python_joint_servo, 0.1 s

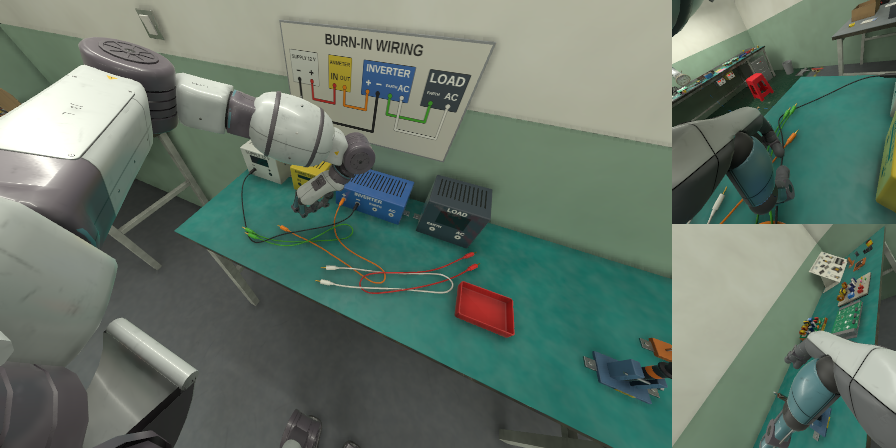R joints -7 10 70 144 71 -58 70, 361 -540 302, 87 45 -19, 43 -89 -13, 119, tips 21 -14 152, 30 130 154, 6 130 155. L joints 117 45 -115 103 -88 104 24, 610 322 77, 10 13 -99, 80 -60 0, 6, tips 24 -39 133, 26 -77 135, 9 -54 93. Torso joints 468. Base. Head 26 51. Camera 191 33 622, 57 28 -77, 44 -90 0
right.servo_j([-0.114, 0.167, 1.224, 2.517, 1.236, -1.019, 1.218])
right.gripper.move(0.119)
right.move_thumb(0.021, -0.014, 0.152)
right.move_index(0.030, 0.130, 0.154)
right.move_middle(0.006, 0.130, 0.155)
left.servo_j([2.036, 0.792, -2.014, 1.797, -1.541, 1.818, 0.422])
left.gripper.move(0.006)
left.move_thumb(0.024, -0.039, 0.133)
left.move_index(0.026, -0.077, 0.135)
left.move_middle(0.009, -0.054, 0.093)
torso.move(0.468)
base.move(0.000, 0.000, 0.000)
head.move(0.453, 0.886)

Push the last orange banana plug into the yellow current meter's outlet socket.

right.servo_j([-0.115, 0.163, 1.220, 2.515, 1.233, -1.018, 1.213])
left.servo_j([2.023, 0.835, -2.017, 1.789, -1.476, 1.795, 0.529])
left.move_thumb(0.024, -0.040, 0.133)
left.move_middle(0.009, -0.054, 0.092)
torso.move(0.470)
